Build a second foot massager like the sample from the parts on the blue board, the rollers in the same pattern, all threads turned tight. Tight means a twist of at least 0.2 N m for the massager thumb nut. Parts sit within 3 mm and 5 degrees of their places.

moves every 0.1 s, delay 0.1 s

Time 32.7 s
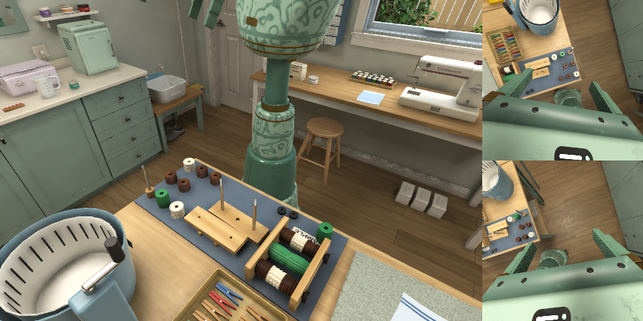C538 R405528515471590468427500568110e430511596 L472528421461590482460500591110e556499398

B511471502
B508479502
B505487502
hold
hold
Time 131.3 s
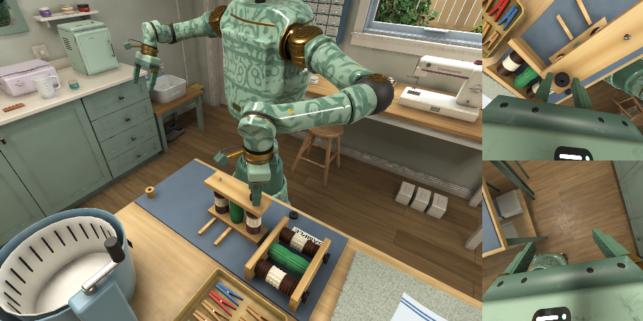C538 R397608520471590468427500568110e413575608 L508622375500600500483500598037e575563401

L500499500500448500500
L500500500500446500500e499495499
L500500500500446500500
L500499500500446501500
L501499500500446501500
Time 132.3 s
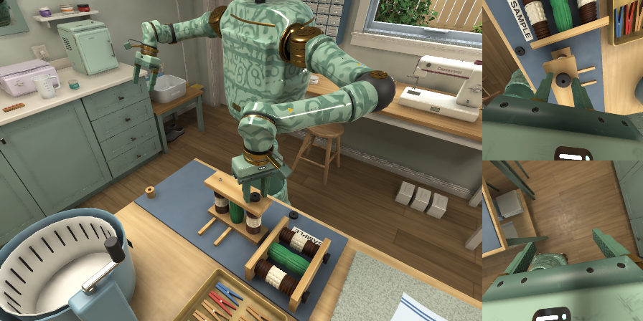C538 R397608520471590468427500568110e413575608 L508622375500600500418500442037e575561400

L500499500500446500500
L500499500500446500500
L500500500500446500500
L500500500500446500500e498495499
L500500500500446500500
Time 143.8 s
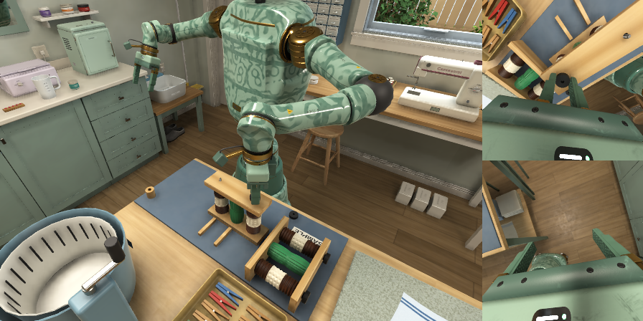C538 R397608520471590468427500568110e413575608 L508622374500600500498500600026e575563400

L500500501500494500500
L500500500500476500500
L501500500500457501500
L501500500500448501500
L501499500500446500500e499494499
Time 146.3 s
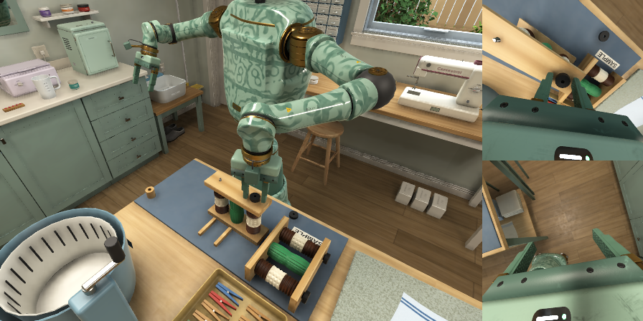C538 R397608520471590468427500568110e413575608 L508622374500600500599500489037e575559400

L500499501500446501500
L501500501500446500500
L501500500500446500500
L500500500500450500463
L500499500500468500500
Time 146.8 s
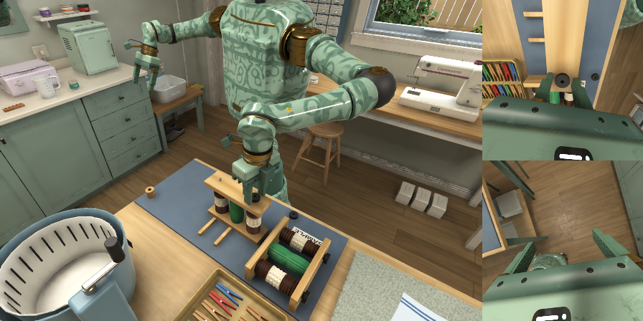C538 R397608520471590468427500568110e413575608 L508622374500600500563500578026e575558400

L500499500500491500500
L500499501500520500500e501497500
L500499501500543500500
L500499501500553500500
L500499501500554500500
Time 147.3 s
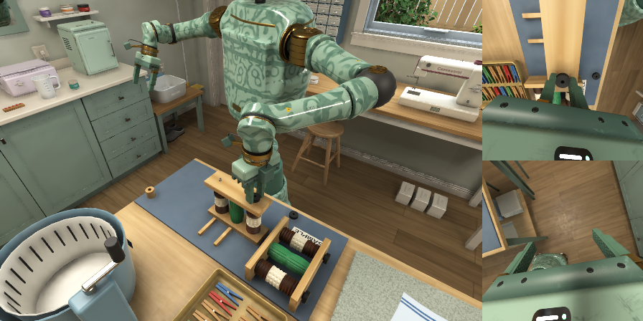C538 R397608520471590469427500568110e413575608 L508622374500600500589500545025e575558400

L500499501500554500500
L500499500500554500500
L500499500500555500500
L500499501500555500500
L500499501500554500500
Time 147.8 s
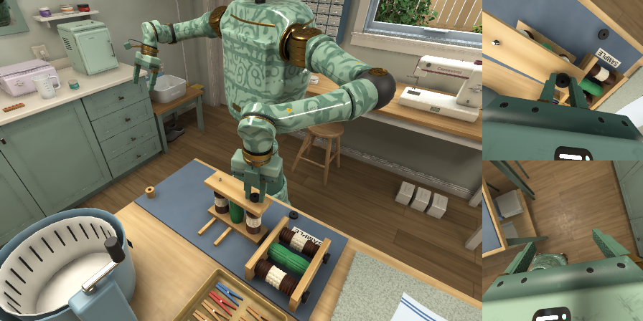C538 R397608520471590468427500568110e413575608 L508622374500600500586500448025e575559400

L500499501500554500500
L500499501500554499500e500498500
L500499501500554499500
L500499500500555500500
L500500500500555500500
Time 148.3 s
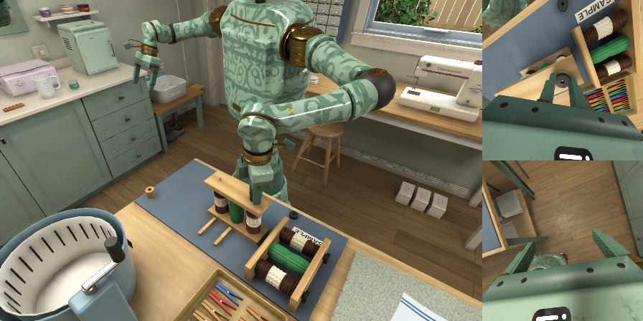C538 R397608520471590469427500568110e413575608 L508622374500600500501500400025e575560400

L500499501500554500500
L500499501500554500500
L500500501499554500500
L500500501499554500500
L500500501500555499500
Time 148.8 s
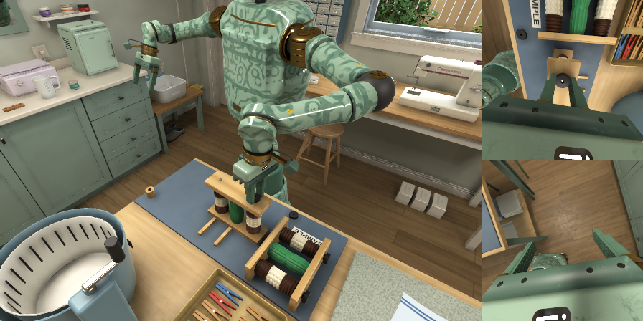C538 R397608520471590468427500568110e413575608 L508622375499600500416500446025e575561400

L499500500500555499500
L500500501500554500500
L500500501500554500500e501497500
L500500501500554500500
L500500501500554500500
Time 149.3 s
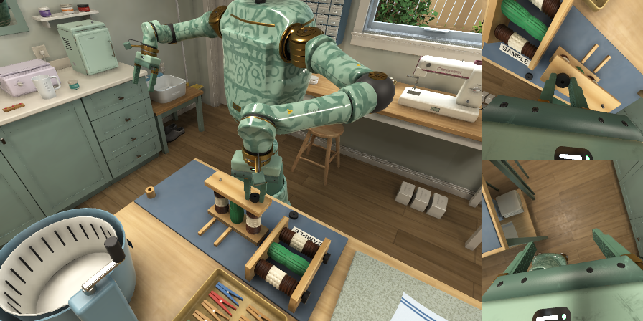C538 R397608520471590469427500568110e413575608 L508623374500600500410500543025e575561400

L500500501500554500500
L500500501500555500500
L500500501500555500500
L500500501500551500500
L500500501500531500500
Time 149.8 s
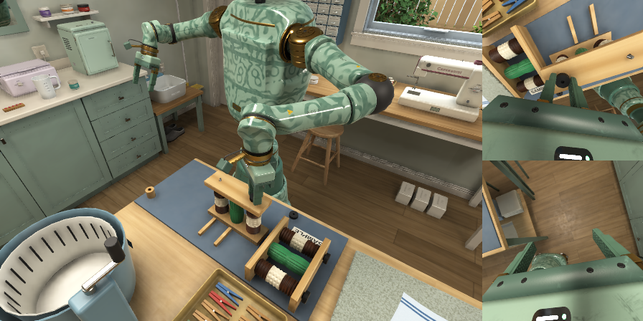C538 R397608520471590468427500568110e413575608 L508623374500600501487499599025e575562400

L500500501499511500500
hold
L500500501500500500500
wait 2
L500500501500499500512
L500500501500495500500
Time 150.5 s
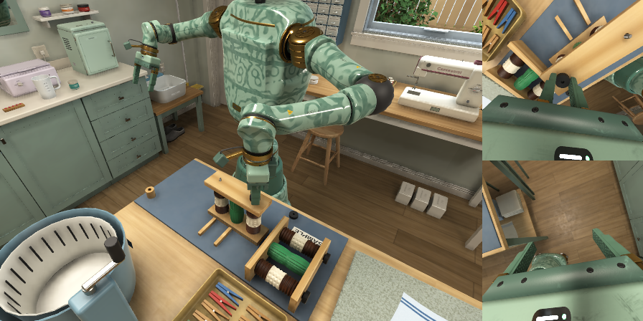C538 R397608520471590469427500568110e413575608 L508623374500600500498500600027e575562400

L500499500500477500500
L501499499500458500500
L501500500500449500500
L500500500500448500500
L500499500500448500500
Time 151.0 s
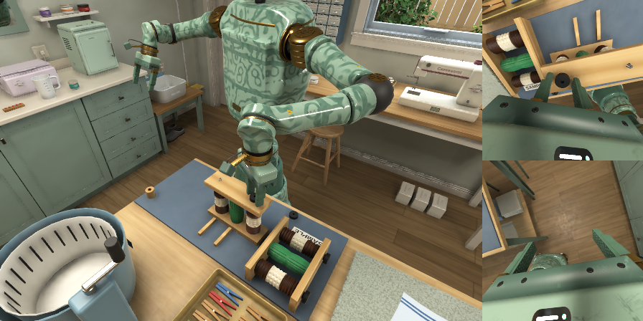C538 R397608520471590468427500568110e413575608 L508623375500600500440500580037e575562400

L500499500500448500500
L501500500500448500500
L501500501500448500500e501495500
L500499501499448500500
L500499500499447500500
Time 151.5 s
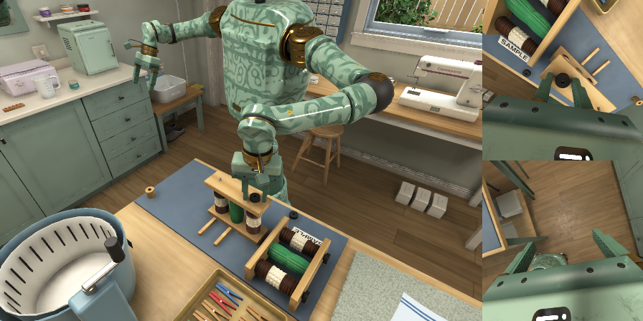C538 R397608520471590468427500568110e413575608 L508623375500600500400500495037e575561400

L500500500500447500500
L500500500501448500500
L500500500500448500500
L501499500500448500500
L500499501500448501500
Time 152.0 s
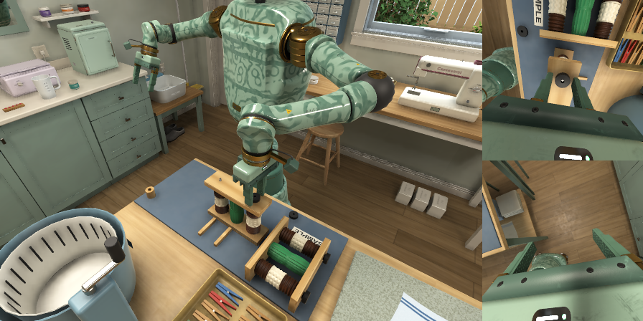C538 R397608520471590468427500568110e413575608 L508623374500600500449500414037e575560400

L500499501500448501500
L500500500500448500500
L501500500500448500500
L500500500500448500500
L500499500500451500463e498495499
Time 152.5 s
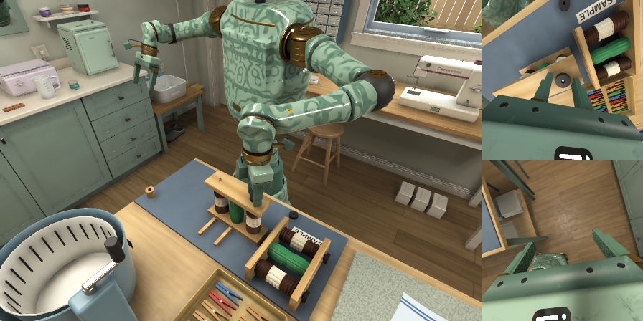C538 R397608520471590468427500568110e413575608 L508623375500600500542500409037e575560400

L500499500500469500500
L501499500500492500500
L500499501500519500500
L500499501500541500500
L500499501500551500500
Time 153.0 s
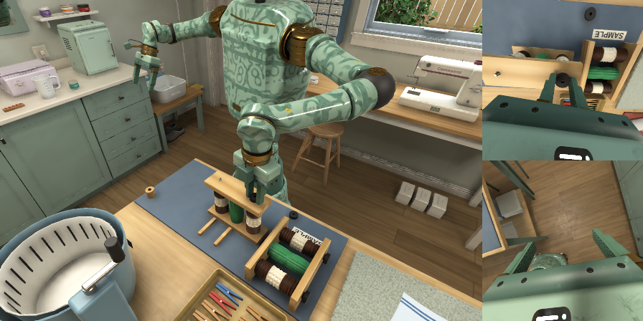C538 R397608520471590469427500568110e413575608 L508623374500600500557500418026e575559400

L500499501500553500500
L500499501500553500500
L500499501500553500500
L501499501500552499500
L501500501500552499500
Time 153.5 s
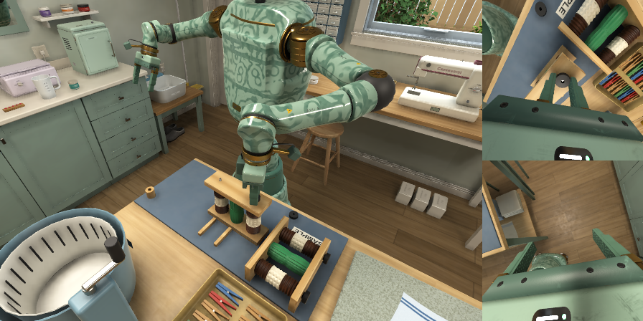C538 R397608520471590469427500568110e413575608 L508623374500600500463500407026e575560400

L500500500500553500500
L500500500500553500500
L500500500500553499500
L500500500500552499500e501497500
L500500501500552500500
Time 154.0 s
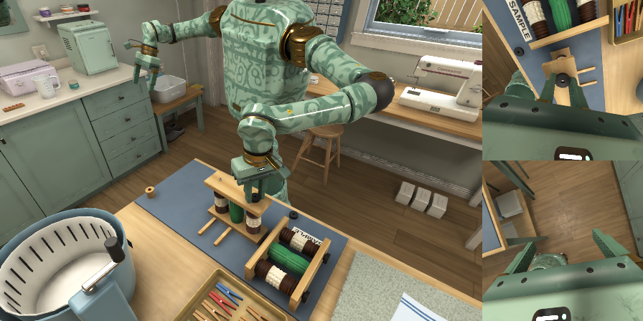C538 R397608520471590468427500568110e413575608 L508623374500600500402500480026e575561400

L500500501500553500500
L500500500500553499500
L500500500500552499500
L500500500500553499500
L500500500500553500500
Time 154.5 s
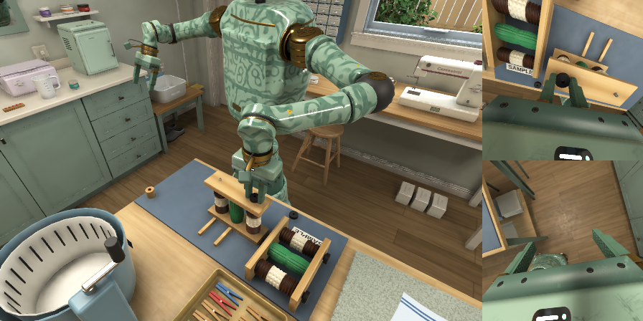C538 R397608520471590468427500568110e413575608 L508623374500600500428500570026e575562400

L500500501500553500500
L500500501500549500500
L500500501500530500500
L500500501500511500500
hold
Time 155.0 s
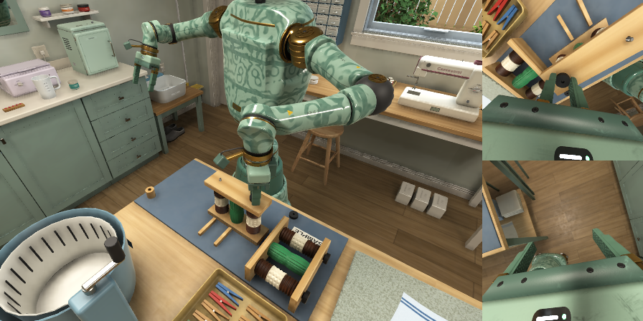C538 R397608520471590469427500568110e413575608 L508623374500600500497500600026e575563400

hold
L500500501500499500511
L500500501500495500500
L500499500500477500500
L500499500500459500500
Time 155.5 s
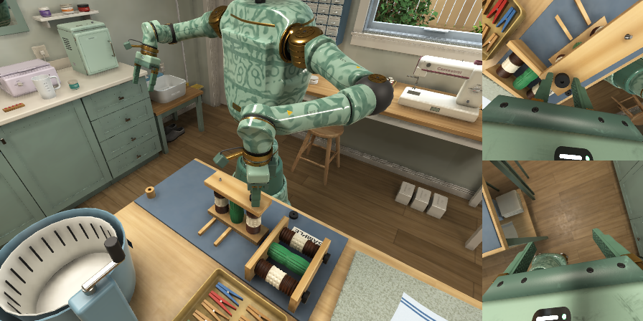C538 R397608520471590468427500568110e413575608 L508623375500600500491500600037e575563400

L500499500500450500500
L500500500499448500500
L501500500499448500500
L501499500500448500500
L500499500500448501500e501496500
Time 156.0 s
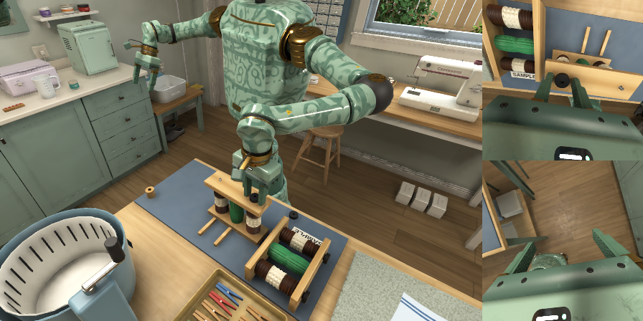C538 R397608520471590468427500568110e413575608 L508623375500600500414500552037e575562400

L500500500500448501500
L500499500500448500500
L500499501500448500500
L500499501500448500500
L501500500500448500500
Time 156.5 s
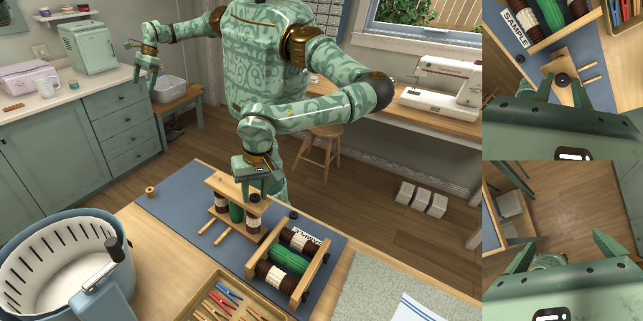C538 R397608520471590468427500568110e413575608 L507623375500600500409500458037e575561400

L501500500500449500500
L500499500500449500500
L500499500500448501500e501496500
L500500500500448501500
L500499500500448500500
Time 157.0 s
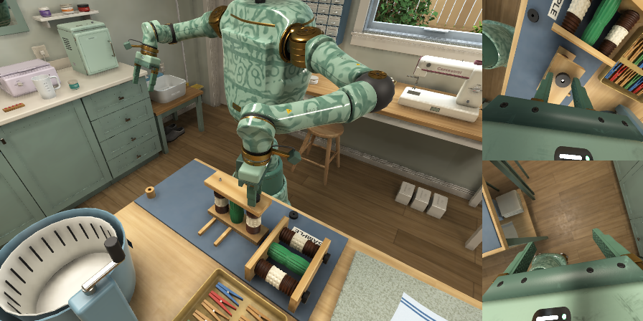C538 R397608520471590468427500568110e413575608 L508623374500600500483500401037e575560400

L500499501500449500500
L500499501500449500500
L501500500500452500463
L501500500500469500500
L500500500500491501500
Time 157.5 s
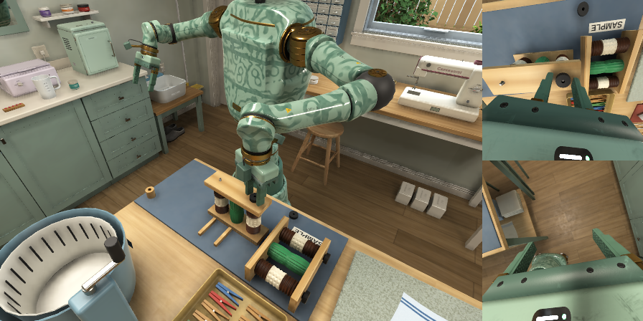C538 R397608520471590468427500568110e413575608 L508623374500600500567500426026e575559400

L500500501500517500500
L500500501500537500500
L500501500501545500500
L500501501501547500500e500499500
L500502501500547500500
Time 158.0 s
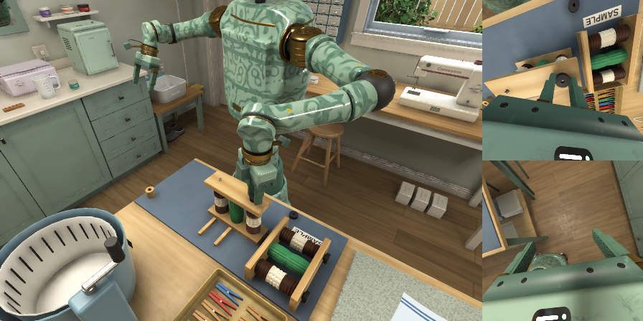C538 R397608520471590468427500568110e413575608 L508623374500600500524500403026e575560400

L500502501500547500500
L500502501500547500500
L500503500500547499500
L500503500500547499500
L500503501500547500500
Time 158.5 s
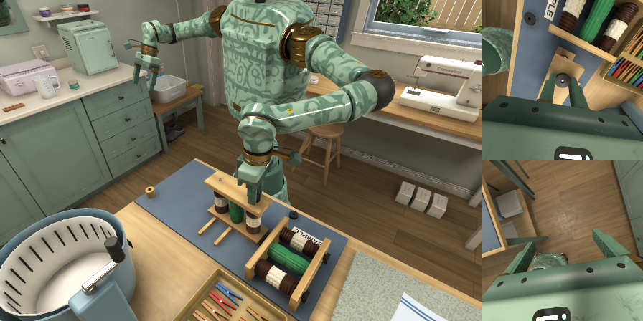C538 R397608520471590468427500568110e413575608 L508623374500600500441500419026e575561400

L500503501500547500500
L500503500500544500500
L500503500500528500500
L500502500500511500500
hold
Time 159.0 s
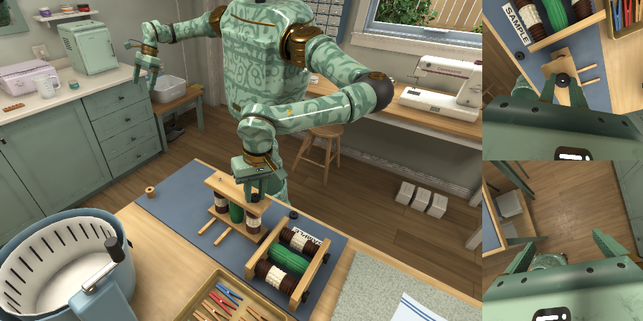C538 R397608520471590468427500568110e413575608 L508623375500600500404500473026e575561400

hold
L500502500500511500500
L500502500500519500500
L500502500500515500500
hold
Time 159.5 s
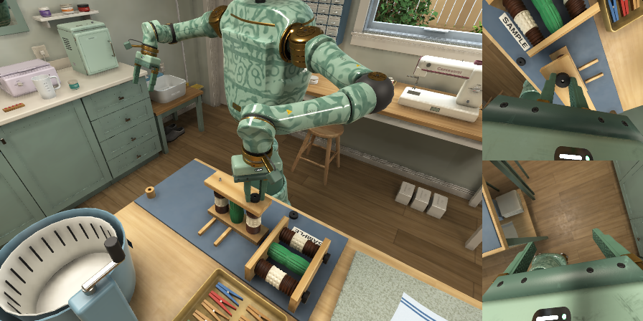C538 R397608520471590468427500568110e413575608 L508623375500600500401500489026e575562400

hold
L500501500
L500500500500501500514
L500499500
L500498500
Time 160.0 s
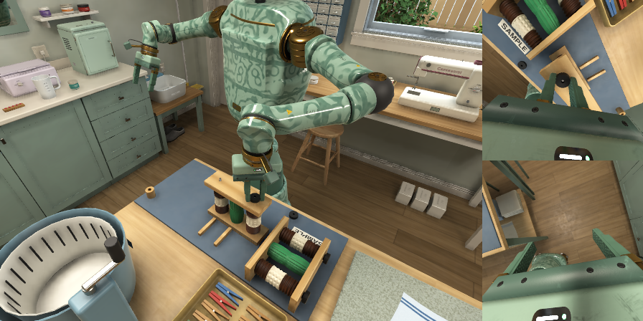C538 R397608520471590468427500568110e413575608 L508623375500600500400500492040e575562400

hold
hold
hold
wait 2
L501483500
L504468501500498500500
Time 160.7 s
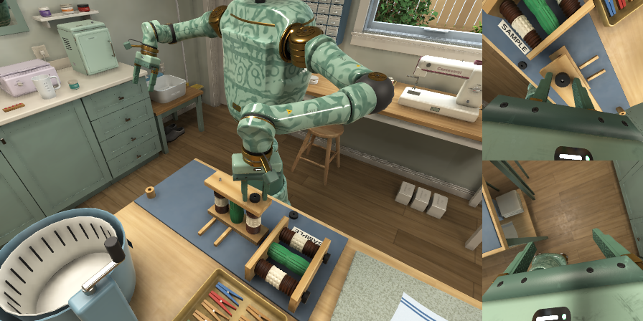C538 R397608520471590469427500568110e413575608 L508620375500600500400500492040e575561400

L512471506500495500500
L521486511500491500500
L532505514500487500500
L540520518501483500500
L543527521501481500500
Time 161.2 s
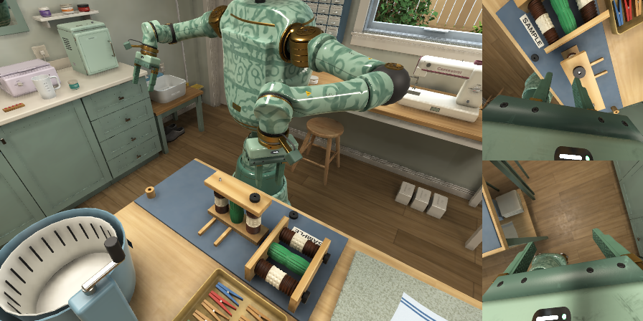C538 R397608520471590468427500568110e413575608 L521616381500600500404500473040e589557406

L543530521500482500500e536492522
L538534518500484500500e529495519
L531540515501486500500
L520546509501491500500
L509549504
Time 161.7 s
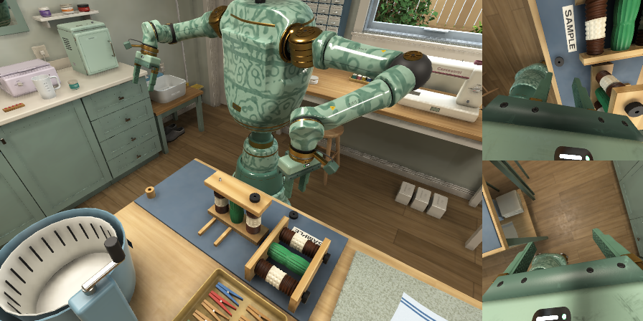C538 R397608520471590468427500568110e413575608 L539637389500600500415500448040e601554414

L502540501
L500528500
L501514501
L501504501
hold
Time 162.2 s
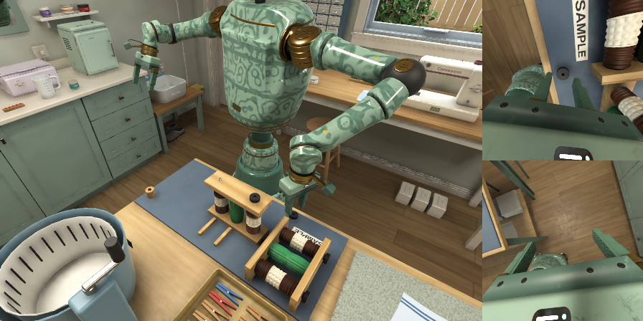C538 R397608520471590468427500568110e413575608 L540650390500600500415500447040e597557411

hold
L499508499
L499517499
L500517499500499500500
L500511500
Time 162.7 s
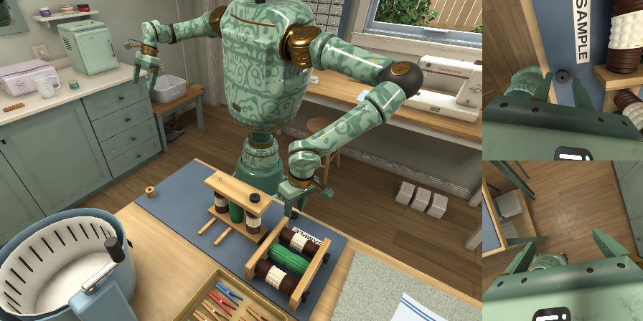C538 R397608520471590468427500568110e413575608 L539655389500600500415500447040e594558409

L501505500
L500502500499500500460
hold
L500501500
hold
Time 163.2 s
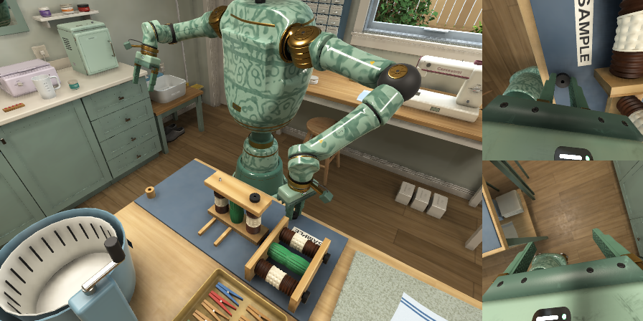C538 R397608520471590468427500568110e413575608 L539657389500600500415500447026e594559409

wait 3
L498482501
L494463501500498500500
L487453502501495500500
L478451503501493500500
L469454503500490500500
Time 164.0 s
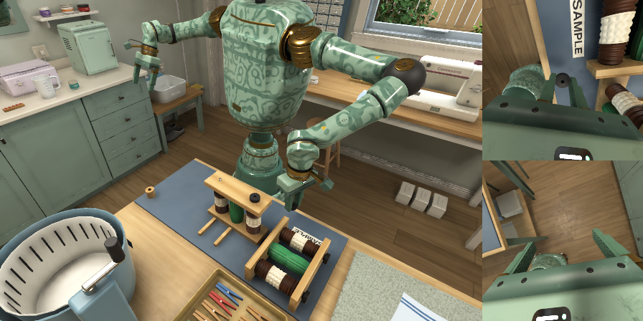C538 R397608520471590468427500568110e413575608 L535642390500600500418500443026e597556411

L462458503500487500500
L457464504500486500500
L453469504500485500500
L450473505500483500500e459506480
L449477505500483500500e453501481
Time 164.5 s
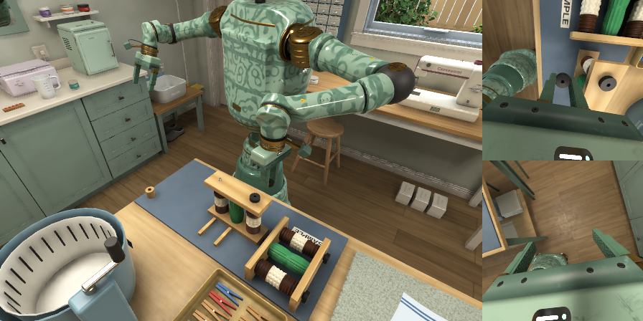C538 R397608520471590469427500568110e413575608 L513622392500600500435500424026e581559402

L449480505500483500500e451498484
L450483505500483501500e451498488
L451489505500484501500e453500492
L455497505500485501500
L468506503500489501500
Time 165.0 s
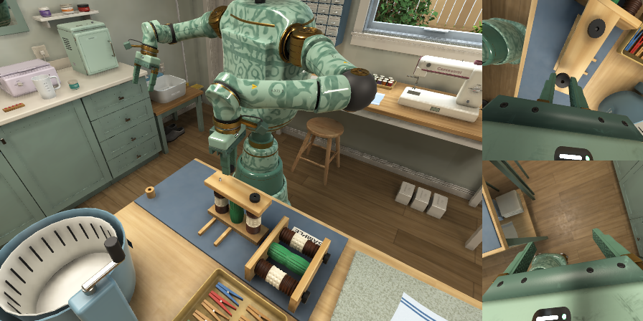C538 R397608520471590469427500568110e413575608 L486614394500600500461501408026e556558396

L482513502499494501500
L493511501
L499504500500499500500
hold
hold
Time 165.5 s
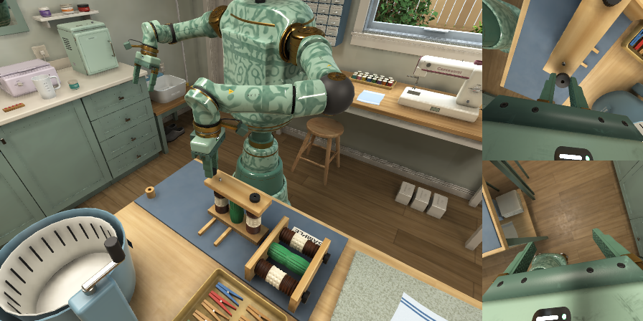C538 R397608520471590468427500568110e413575608 L479618395500600500469500405026e551560396

L509502499
L517505498
L514507498
L507508499
L501508500
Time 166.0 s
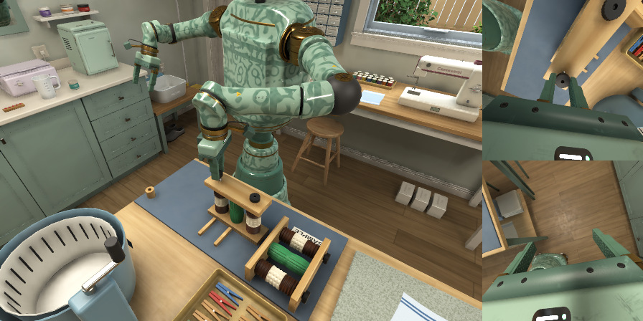C538 R397608520471590468427500568110e413575608 L483620394500600500469500405026e556561397

L500506500
L500506500
hold
hold
L499497500
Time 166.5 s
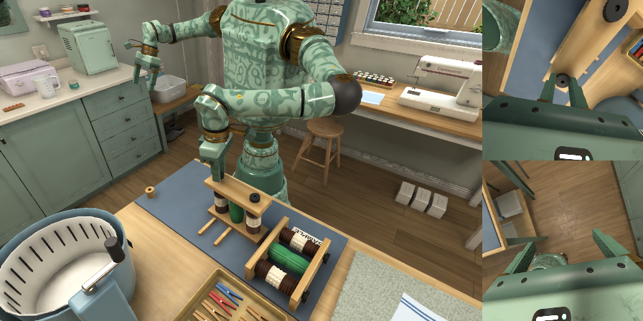C538 R397608520471590468427500568110e413575608 L483621394500600500469500405026e555561397

L497490501
L490488502
L485493503
L489498502
hold
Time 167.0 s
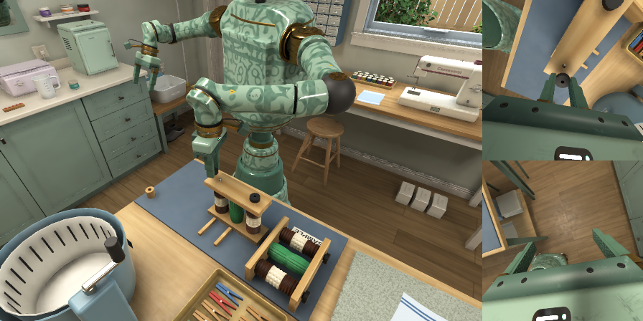C538 R397608520471590468427500568110e413575608 L479618395501600500469500405026e551560396

L500499500
hold
L502500500
L509502499
L517504498
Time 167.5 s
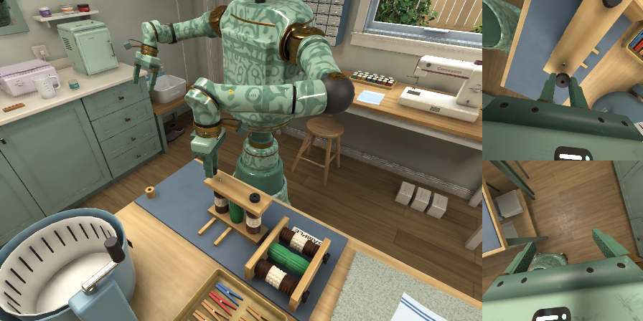C538 R396608520471590468427500568110e413575608 L480618394500600500469500405026e552560396

L515506498
L507508499
L501508500
L500506501
L500504501
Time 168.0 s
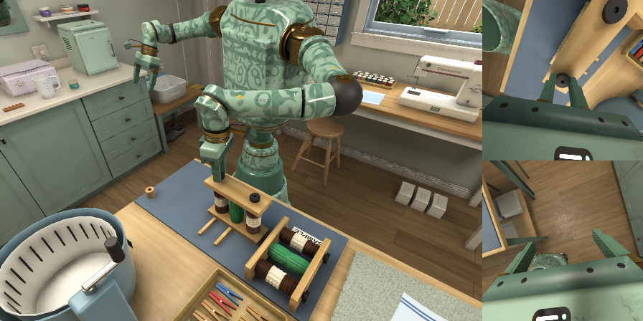C538 R397608520471590468427500568110e413575608 L484621394500600500469500405026e556561397

hold
hold
L500503501
L500500502501503501500
L500500502500521501500
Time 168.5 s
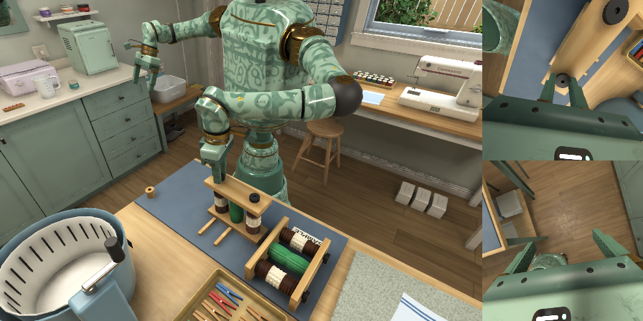C538 R397608520471590468427500568110e413575608 L484622394500600500468500405026e556562397

L499500501500542500500
L499500501501553499500
L499500501500556500500
L499500501500556500500
L499500501500556499500
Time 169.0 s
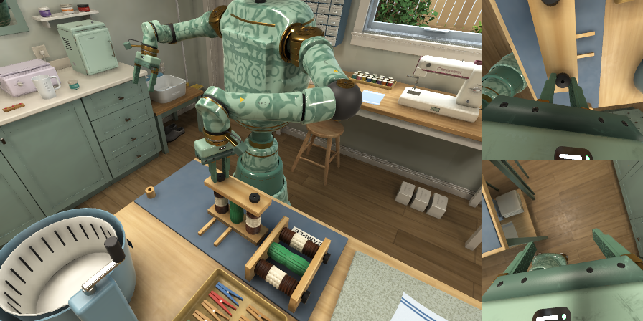C538 R397608520471590468427500568110e413575608 L484622394500600500405500468025e556565397

L499500501500556499500
L499500501500556499500
L499500501500556500500e499503500
L499500501500556500500
L499500501499556499500
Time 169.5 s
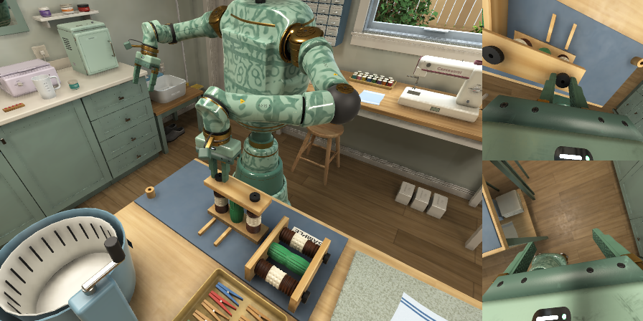C538 R397608520471590468427500568110e413575608 L484622394499600500424499565025e556567397

L499500501499556499500
L499500501500556500500
L499500501500556500500
L498499501499556500500
L498499500499554500500
